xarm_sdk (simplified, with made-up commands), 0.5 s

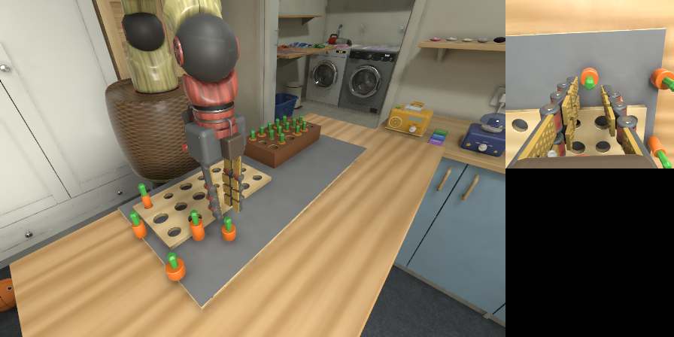R 645 -162 109, 0 0 -100, 5 -100 0, 29. Camera 933 -354 419, -61 57 -55, 69 72 -2
arm.set_servo_cartesian([645.4, -162.0, 108.8, -179.9, -0.1, 3.1])
arm.set_gripper_position(187)

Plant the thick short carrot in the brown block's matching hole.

arm.set_servo_cartesian([644.6, -160.7, 72.8, -180.4, 0.0, 3.1])
arm.set_gripper_position(1)
